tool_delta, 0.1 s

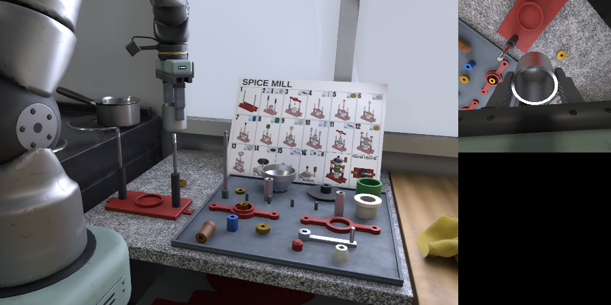R -124 192 906, 0 100 1, -47 -1 88, 56. Camera 414, 0 30 95, 100 -1 0

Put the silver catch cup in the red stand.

R546498514500501500490
